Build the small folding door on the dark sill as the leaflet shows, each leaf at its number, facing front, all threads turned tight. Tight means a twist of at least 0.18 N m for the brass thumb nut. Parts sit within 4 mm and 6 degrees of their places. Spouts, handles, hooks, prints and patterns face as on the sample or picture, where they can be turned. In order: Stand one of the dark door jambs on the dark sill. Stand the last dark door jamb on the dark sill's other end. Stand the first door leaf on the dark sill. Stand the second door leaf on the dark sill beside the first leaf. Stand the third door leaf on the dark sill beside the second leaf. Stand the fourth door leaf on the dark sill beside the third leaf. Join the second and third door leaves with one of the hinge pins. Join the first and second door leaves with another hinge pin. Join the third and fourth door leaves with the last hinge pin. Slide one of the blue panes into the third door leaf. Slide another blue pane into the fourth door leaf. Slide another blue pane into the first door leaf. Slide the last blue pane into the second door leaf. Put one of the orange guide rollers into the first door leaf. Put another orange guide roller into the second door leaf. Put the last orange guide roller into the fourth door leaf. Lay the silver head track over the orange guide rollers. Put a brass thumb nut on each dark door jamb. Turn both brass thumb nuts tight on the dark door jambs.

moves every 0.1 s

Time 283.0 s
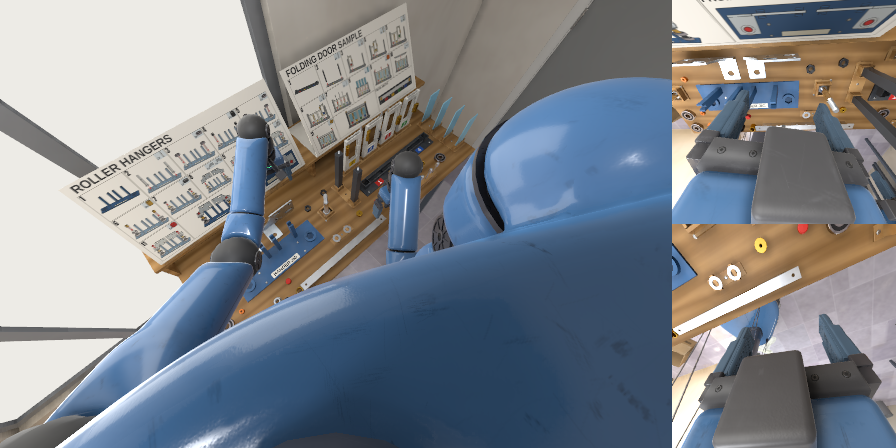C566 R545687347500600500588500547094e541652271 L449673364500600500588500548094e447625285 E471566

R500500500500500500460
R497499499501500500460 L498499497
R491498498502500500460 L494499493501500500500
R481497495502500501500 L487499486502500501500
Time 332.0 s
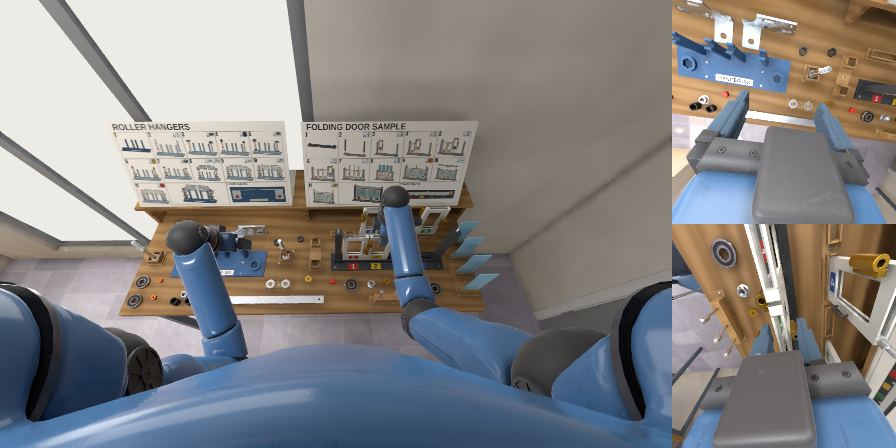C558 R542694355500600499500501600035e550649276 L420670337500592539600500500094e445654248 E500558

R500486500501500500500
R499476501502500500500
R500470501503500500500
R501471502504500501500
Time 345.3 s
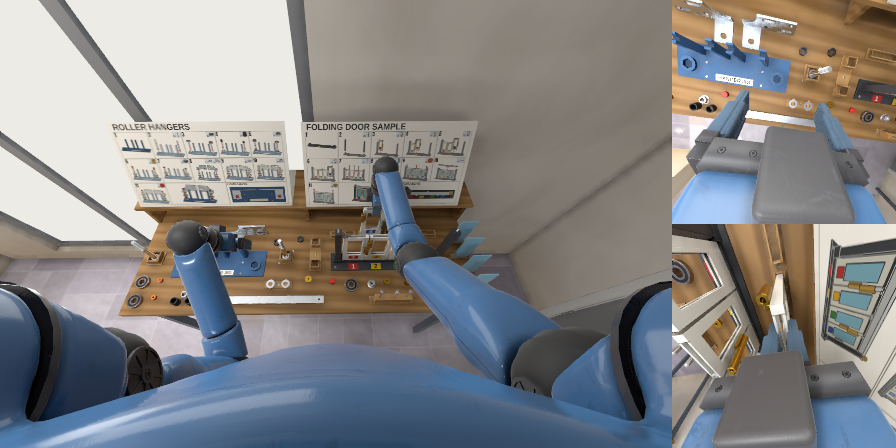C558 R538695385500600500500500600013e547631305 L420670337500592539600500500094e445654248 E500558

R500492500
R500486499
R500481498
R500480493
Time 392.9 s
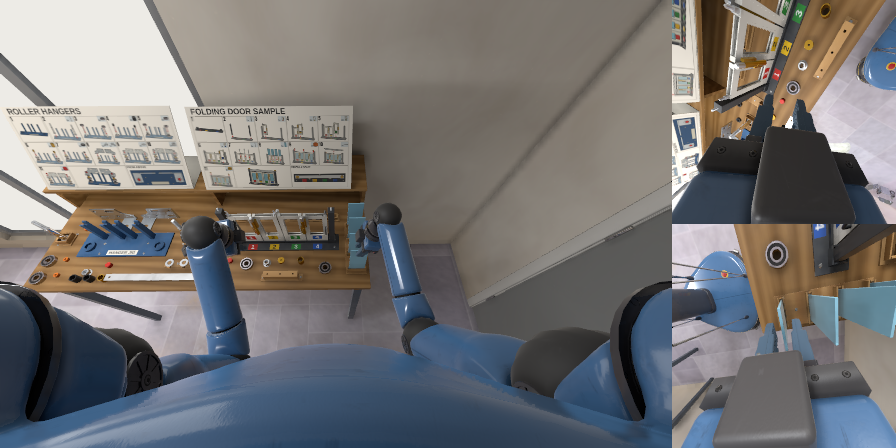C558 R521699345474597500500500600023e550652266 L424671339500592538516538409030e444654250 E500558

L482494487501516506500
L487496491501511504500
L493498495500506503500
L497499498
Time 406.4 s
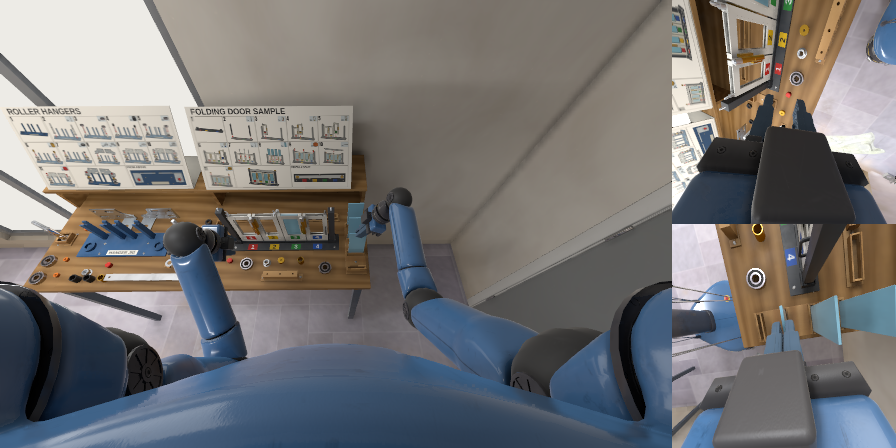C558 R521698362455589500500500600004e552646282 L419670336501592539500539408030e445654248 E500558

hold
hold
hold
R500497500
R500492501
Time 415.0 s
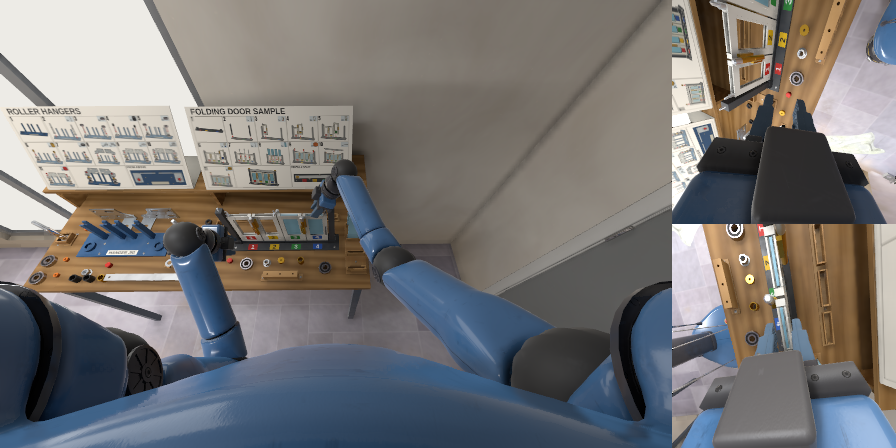C558 R480685378455589500500500600024e533631302 L419670336501592539500539408030e445654248 E500558

R506476498
R515478496
R525482494500500499500
R537485491500500498500
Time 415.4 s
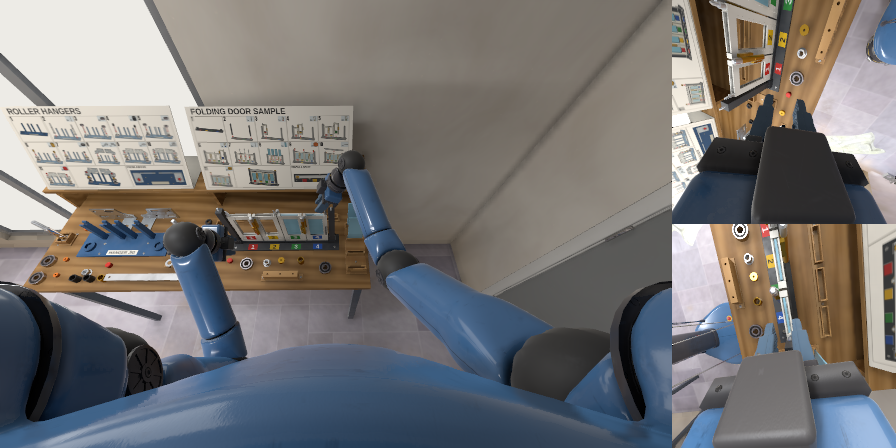C558 R487675376455589501500499600024e536634300 L419670336501592539500539408030e445654248 E500558

R546489488500500498500
R551497487500500498500
R552505487499500497500
R551511487499500497500
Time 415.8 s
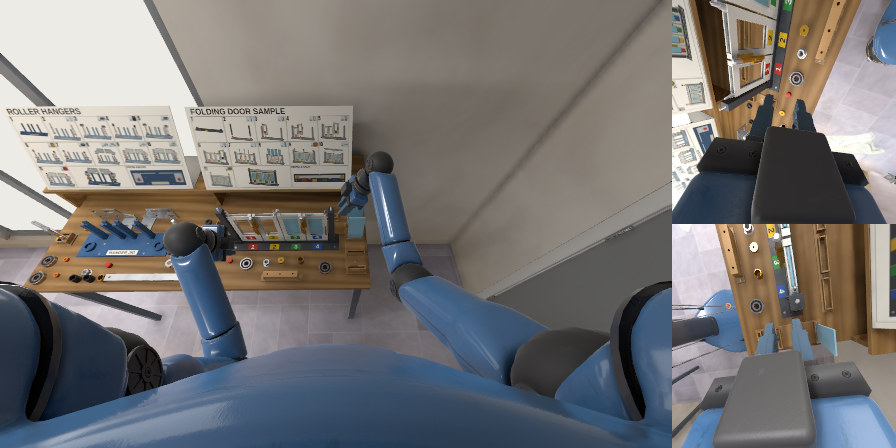C558 R508673371458591501500499600024e545640294 L419670336501592539500539408030e445654248 E500558

R550514487500500497500
R549519488500500497500
R547523489
R541524490499500498500
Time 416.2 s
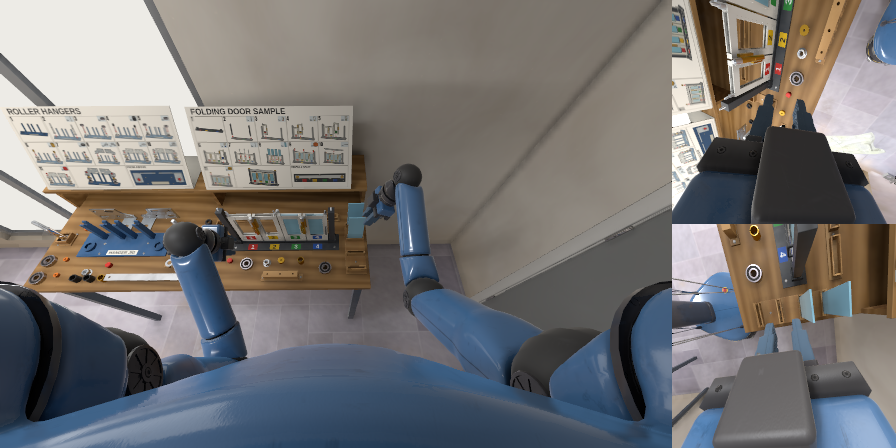C558 R529681365461592501500499600024e553644287 L419670336501592539500539408030e445654248 E500558

R533523491499500497500
R522518494
R513511497
R506505499
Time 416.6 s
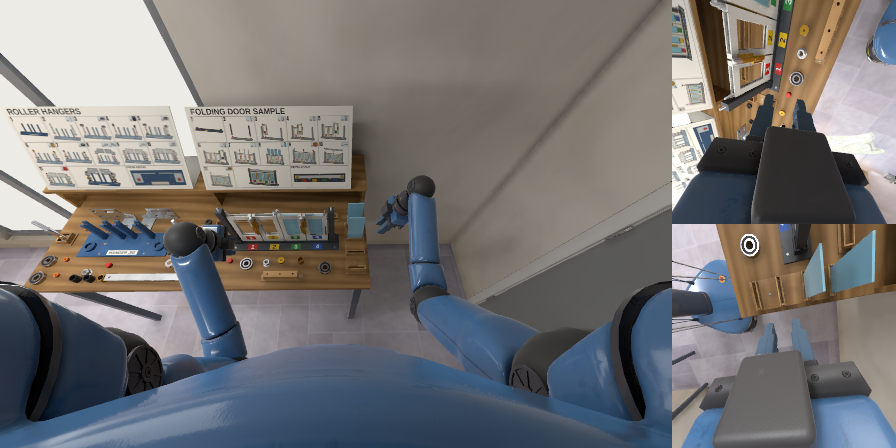C558 R540689362463593500500500600024e556646284 L419670336501592539500539408030e444654248 E500558

hold
hold
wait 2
B501501500
B505506500
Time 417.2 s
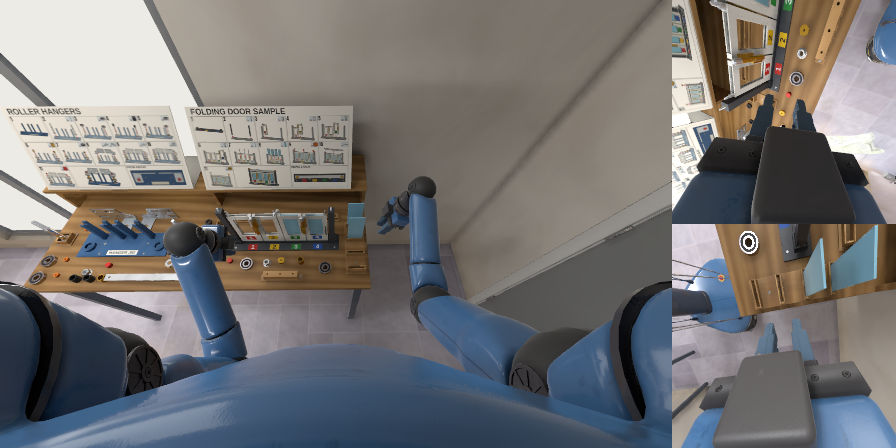C558 R540689362464593500500500600024e556646284 L419670336501592539500539408030e444654248 E500558

B512514500
R498500501 B520523500
B526529500
B529531500
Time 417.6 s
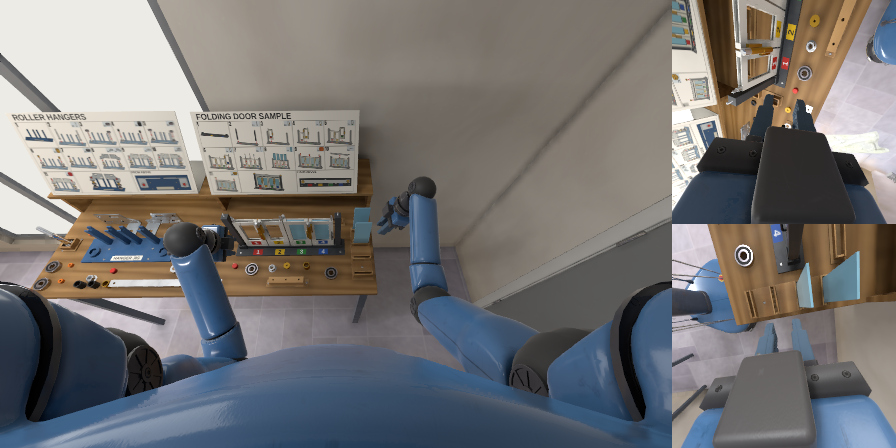C558 R540689363463593500500500600024e555646285 L418669337500592539500539408030e443654249 E500558

B527529500
B521523500
B512513499
hold
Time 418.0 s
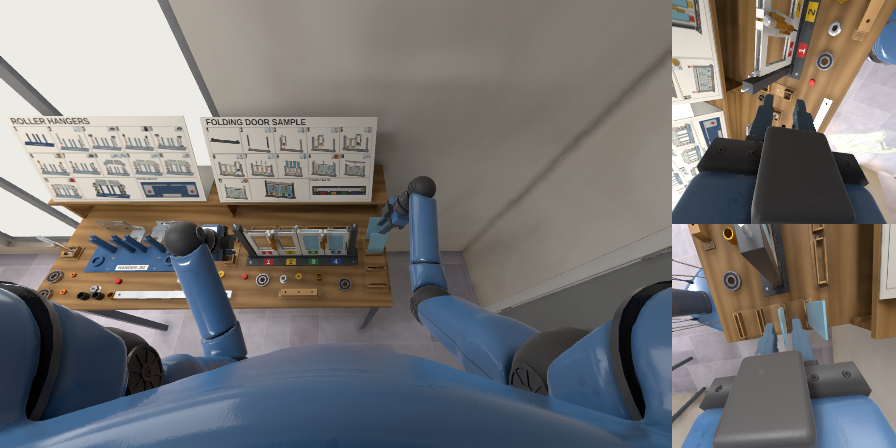C559 R541690361464593499500501600024e558646281 L420671335501592538500538408030e447654246 E500558

hold
hold
hold
hold
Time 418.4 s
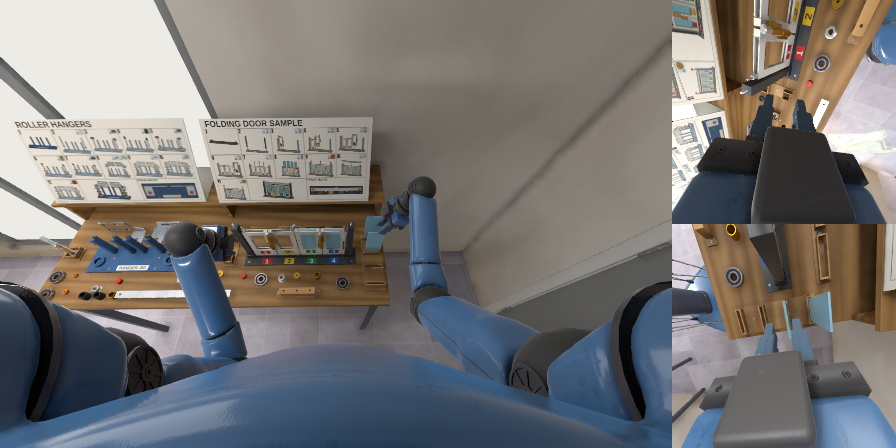C558 R540689363463593500500500600024e554646285 L418669337500592539500539408030e443654250 E500558

hold
hold
hold
hold
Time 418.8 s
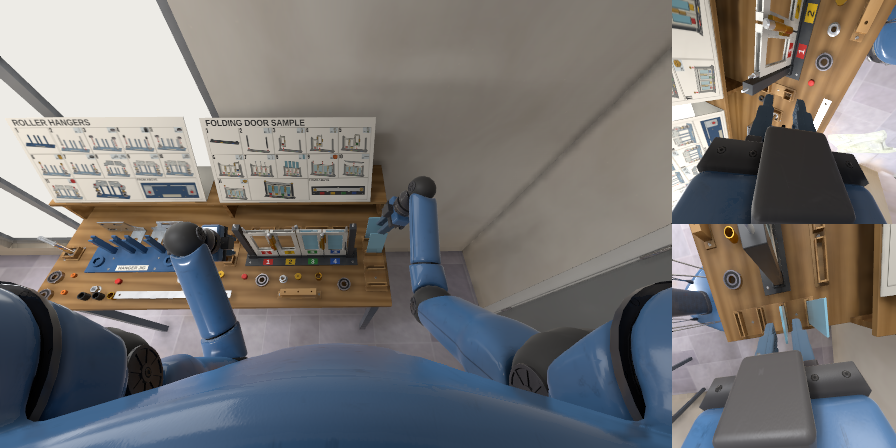C559 R541689362464593500500500600024e557646283 L419670336501592539500539408030e446654247 E500558

hold
hold
hold
hold
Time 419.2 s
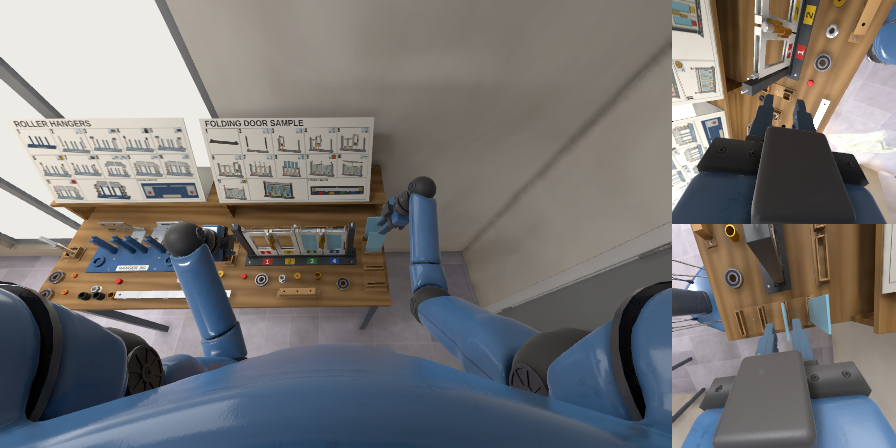C558 R540689362464593500500500600024e556646284 L419670336501592539500539408030e444654248 E500558

hold
hold
hold
R500498499500500502500
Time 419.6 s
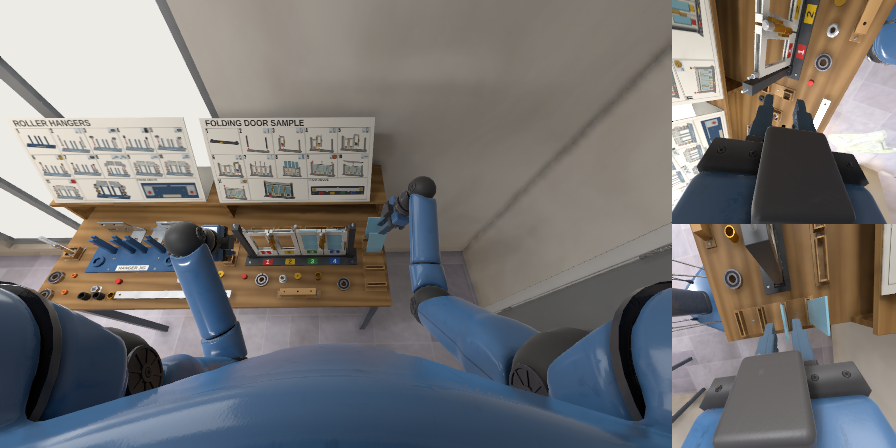C558 R540689362464593500500500600024e556646283 L419670336501592539500539408030e445654248 E500558

R499497499500500504500
R498500500500500503500
R498506500500500502500
R499515500
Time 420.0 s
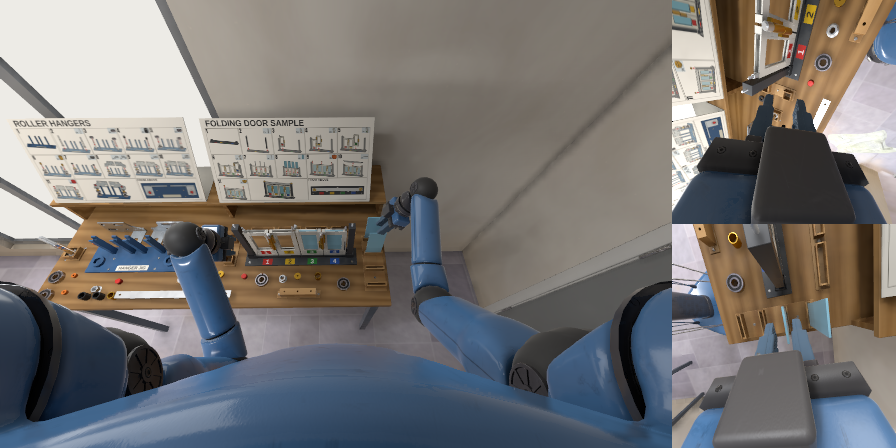C558 R540690362460592500500500600024e557646283 L419670336501592539500539408030e445654248 E500558

R501521500
R501519499
R500513499
R500507500
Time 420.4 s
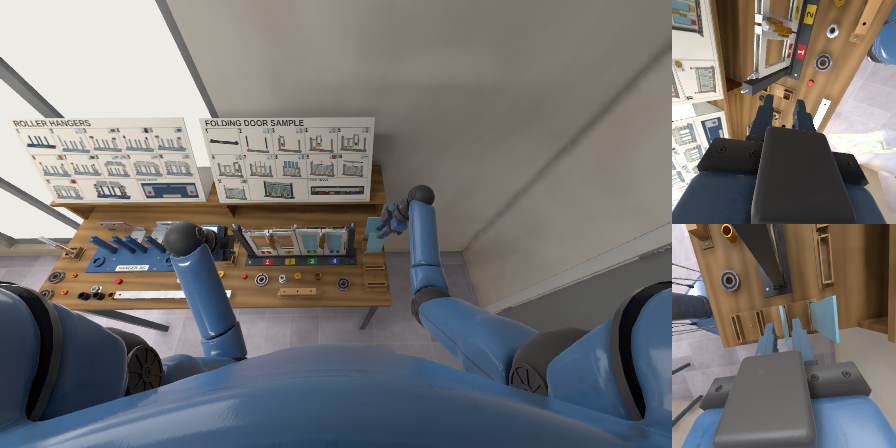C558 R540698362459591500500500600024e556646283 L419670336501592539500539408030e445654248 E500558

hold
hold
hold
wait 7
R499499500
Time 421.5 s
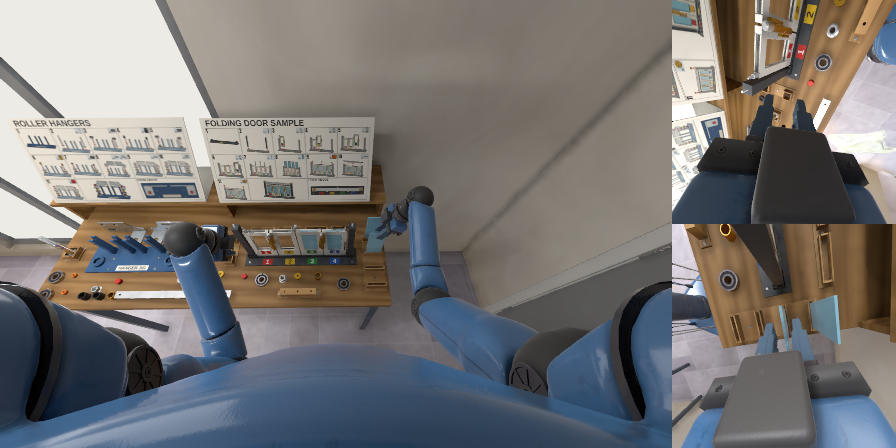C558 R540698362459591500500500600024e557646282 L419670336501592539500539408030e445654248 E500558

hold
R500500500
hold
R500500500500500500476
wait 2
